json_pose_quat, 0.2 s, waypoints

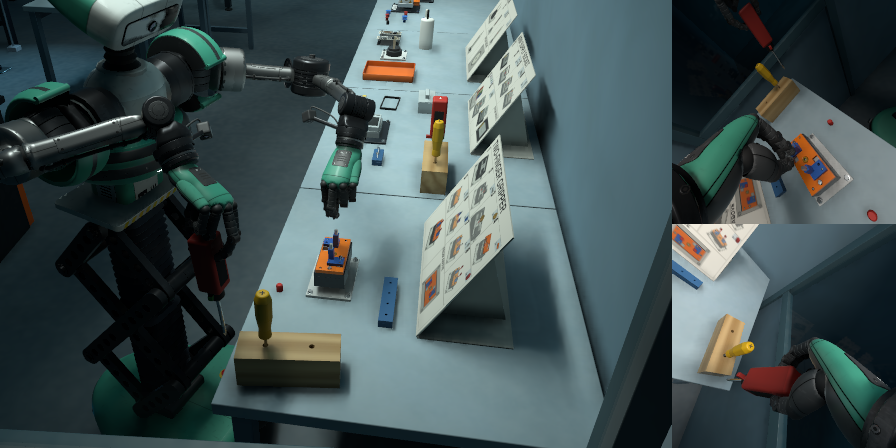R 438 -297 294, 0 -31 -95, 100 1 0, 37, tips 13 18 124, 22 70 125, 7 71 126, -10 43 56, -21 37 54. L 485 70 172, 1 -1 -100, -12 99 -1, 0, tips 15 -38 124, 25 -53 126, 7 -54 125, -9 -41 61, -21 -39 55. Base. Camera 975 -943 883, -36 75 -55, 90 43 0
{"right": {"position": [0.438, -0.297, 0.294], "rotation": [0.112, 0.695, 0.701, -0.113], "gripper": 0.037, "thumb": [0.013, 0.018, 0.124], "index": [0.022, 0.070, 0.125], "middle": [0.007, 0.071, 0.126], "ring": [-0.010, 0.043, 0.056], "little": [-0.021, 0.037, 0.054]}, "left": {"position": [0.485, 0.070, 0.172], "rotation": [0.004, -0.061, 0.998, -0.005], "gripper": 0.000, "thumb": [0.015, -0.038, 0.124], "index": [0.025, -0.053, 0.126], "middle": [0.007, -0.054, 0.125], "ring": [-0.009, -0.041, 0.061], "little": [-0.021, -0.039, 0.055]}, "base": [0.000, 0.000, 0.000]}

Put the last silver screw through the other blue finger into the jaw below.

{"right": {"position": [0.438, -0.296, 0.295], "gripper": 0.022, "thumb": [0.014, 0.035, 0.121], "index": [0.022, 0.063, 0.123], "middle": [0.006, 0.061, 0.123], "ring": [-0.011, 0.043, 0.056], "little": [-0.020, 0.038, 0.055]}, "left": {"position": [0.470, 0.072, 0.148], "rotation": [0.003, 0.013, 1.000, -0.005], "thumb": [0.016, -0.042, 0.123], "index": [0.024, -0.051, 0.126], "middle": [0.007, -0.053, 0.124], "ring": [-0.010, -0.041, 0.061]}}
